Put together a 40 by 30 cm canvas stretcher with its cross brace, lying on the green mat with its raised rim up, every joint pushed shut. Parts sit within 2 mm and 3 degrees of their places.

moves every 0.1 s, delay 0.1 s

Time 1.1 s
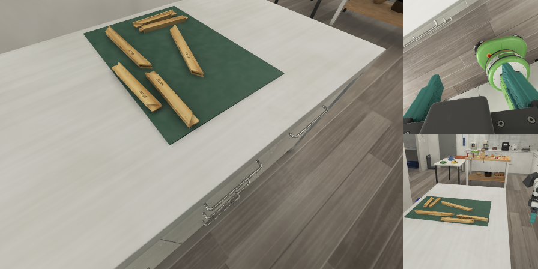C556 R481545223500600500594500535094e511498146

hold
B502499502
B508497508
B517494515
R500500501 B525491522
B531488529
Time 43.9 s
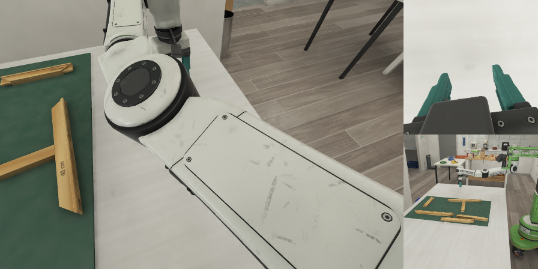C556 R478591369500600500589500546066e487537287

B502555499
B502557499
B502559500
B502561500
B503563500
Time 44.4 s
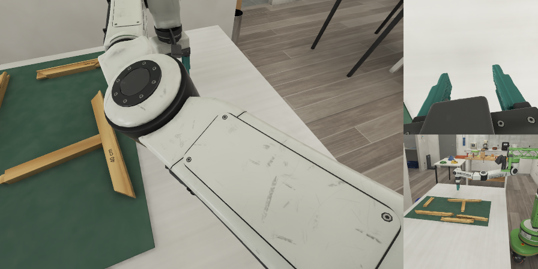C556 R478591369500600500589500546066e487537287

B503565500
B503566499
B502566499
B502567500
B503567500
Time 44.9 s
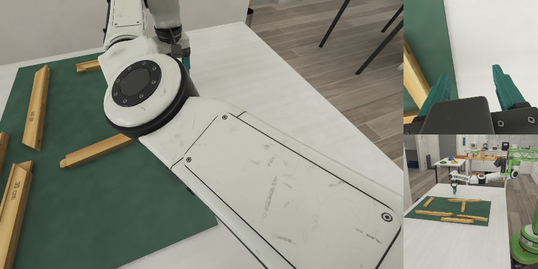C556 R478591369500600500589500546066e487536287

B503567499
B503567499
B502567500
B502566500
B503565500
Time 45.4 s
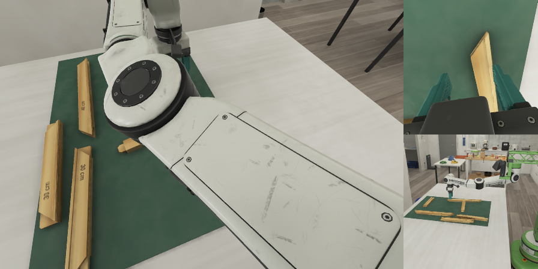C556 R478591369500600500589500546066e487536287

B503563500
B503562499
B502560499
B502558500
B502555500
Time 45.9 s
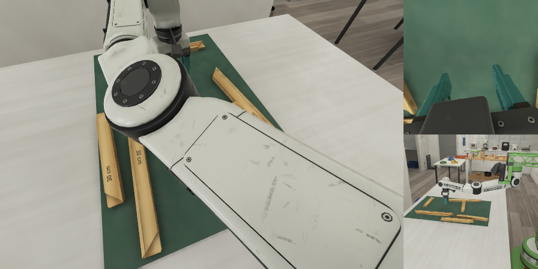C556 R479591369500600500589500546066e487536287

B502553500
B502550500
B502547499
B502544500
B502540500
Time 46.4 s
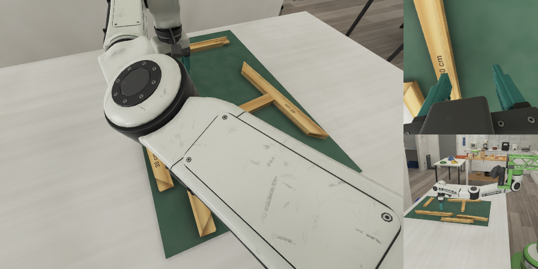C556 R478591369500600500589500546066e487537287

B501537500
B501533500
B501529500
B501525500
B501521500
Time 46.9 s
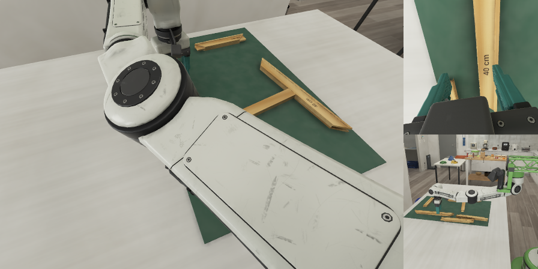C556 R478591369500600500589500546066e487536287

B501517500
B501513499
B500509500
hold
hold
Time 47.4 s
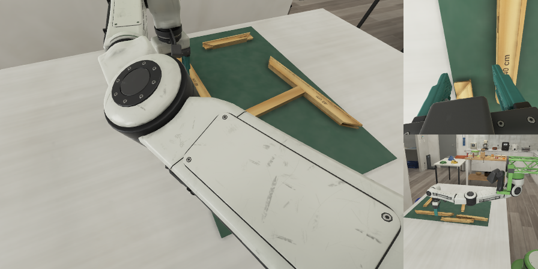C556 R479591369500600500589500546066e487536287

hold
hold
hold
hold
R509502506500501500500
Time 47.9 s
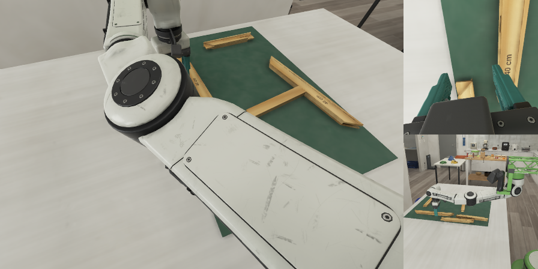C556 R478591369500600500589500546066e487537287

R518506513500503500500
R529510521500505500500
R533511524500506500500
R528508520500505500500
R516504512
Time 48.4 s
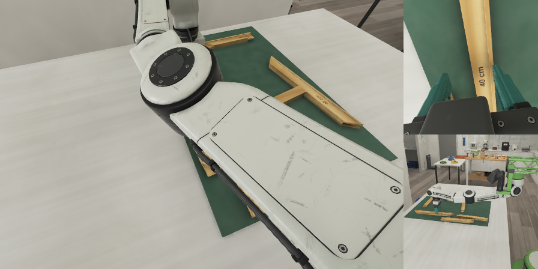C556 R491596378501600499592500540066e495537294

R506501505501501500500
hold
hold
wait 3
R499500499
hold
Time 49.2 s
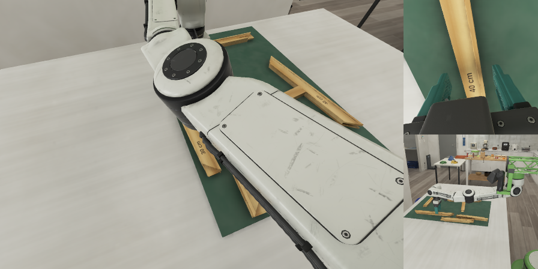C556 R493596380501600500592499538066e499538297

hold
hold
R501511500500500500460
R501521501500500500460
R501519501500500500460
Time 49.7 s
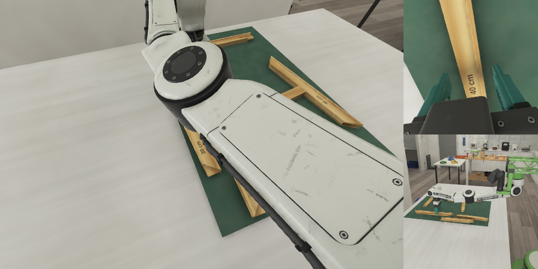C556 R493599380501600500592499538066e499539297

R500509500
hold
R500500500500500500460
R500499500500500500460
R500499500500500500460
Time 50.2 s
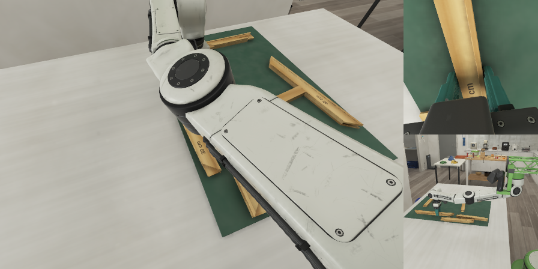C556 R493603380501600500592499538037e500541297

hold
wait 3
R501485500
R501472499500501500500
R502469497500507500500
R504478493500515500500e490491495
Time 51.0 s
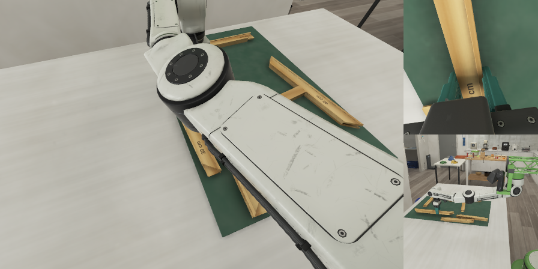C556 R493597380501600500593499538036e499539297

R508486488500527500500e485496488
R512493483500538500500e483502486
R514498481500544500500e483505484
R514499481500544500500e485505485
R514499482500544500500e487504486
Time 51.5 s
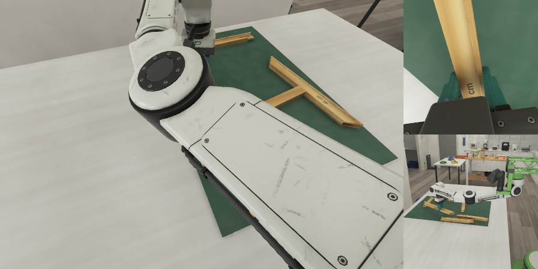C556 R498591373500600500599500485036e492537291

R514500482500544500500e488503487
R514499481500544500500e489503488
R514499481500544500500e489502487
R514499482500544500500e490502487
R514500482500545500500e491501489
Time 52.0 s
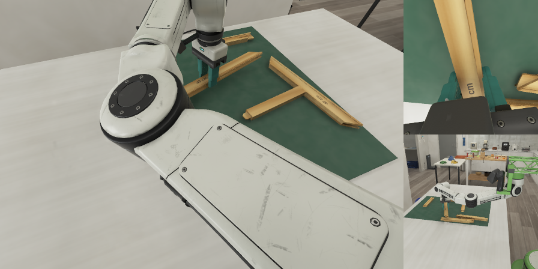C556 R505591364500600500557500418036e485539284

R514499481499545499500e492502489
R514499481499544499500e492500489
R513499482500544500500e492499489
R514500482500544500500e493498491
R514502481500544500500
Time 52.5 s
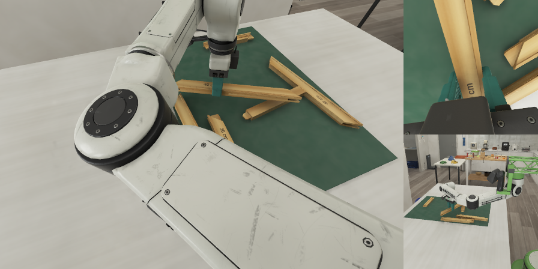C556 R513591354500600500479500402036e481540278

R514504482500543499500
R512507484500539499500
R510509487500533500500
R507509491500522500500
R504506494499512500500
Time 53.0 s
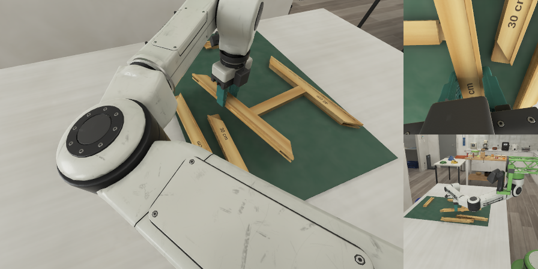C556 R519594345500600500419500442036e478541274

R502503497499505499500
Re499498499
R500500500500500500500
R500499500
R501501500
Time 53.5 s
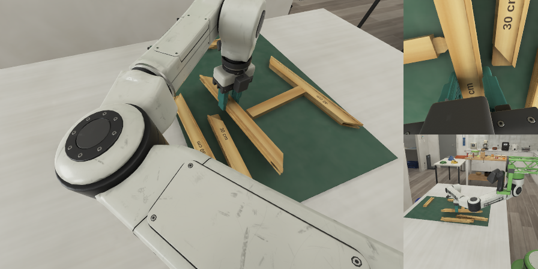C556 R520596344500600500412500452036e478542273

R502510499
R503519497
R503519498
R502513500
R503506501
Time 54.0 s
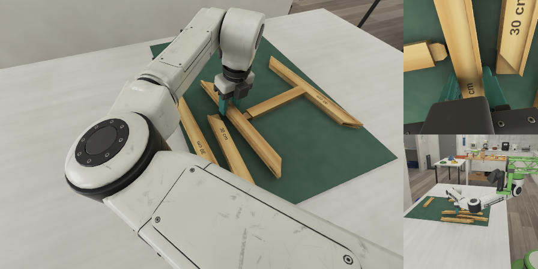C556 R521602343500600500412500452036e478545272

R505503502
R508503504
R510503505
R511503506
R510503506
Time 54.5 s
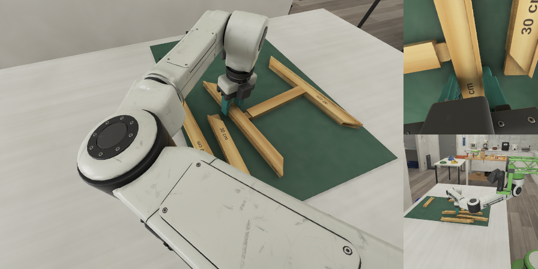C556 R524603345500600500413500451036e480546275

R508502505
R506502503
hold
hold
hold
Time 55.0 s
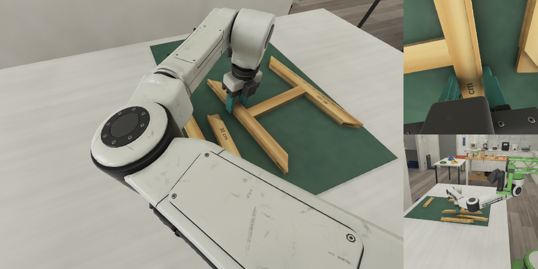C556 R527603347500600500412500452036e482546278

R500499500500500500500
hold
hold
hold
R500500500500500500530
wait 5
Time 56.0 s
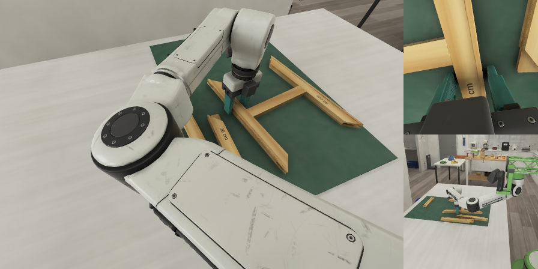C556 R527603347500600500412500452054e482546278

hold
hold
R500494500
R501481499
R497471499
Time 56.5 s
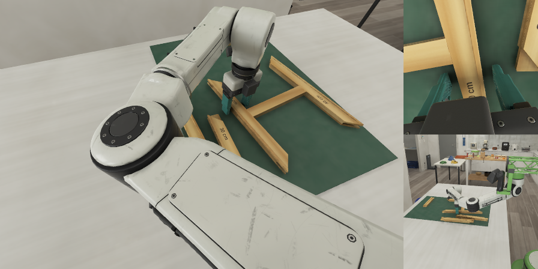C556 R527601347500600500412500452066e482546278

R488473498500501499500
R474481496500502499500
R457490493500503500500
R444497491500503500500e482493473
R439502490500503500500e482495470
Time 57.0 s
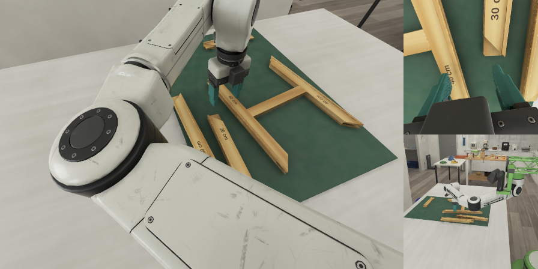C556 R514591345500600500411500455066e477540273

R442505491500503500500e486499473
R449508492500503500500e490501479
R460509493500503501500
R474509495500502501500
R486506498
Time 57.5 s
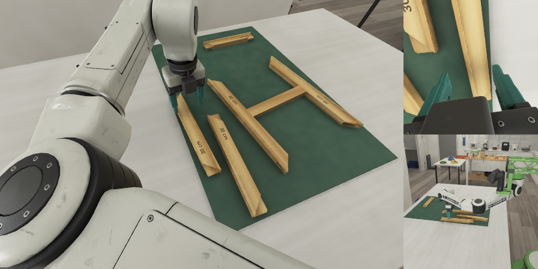C556 R488595340500600500409500459066e471539260

hold
hold
hold
R500500500
R500501500500500500460
R501510500500500500460
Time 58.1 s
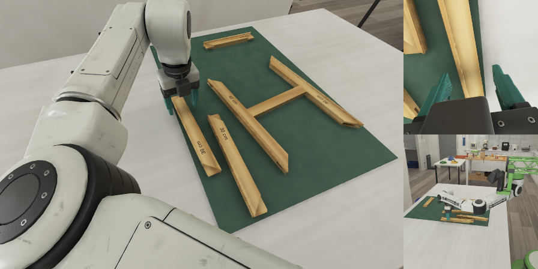C556 R485596340500600500408500460066e470540259

R502520500500500500460
R502519500
R501511500
R500503500500500500460
R500501500500500500460
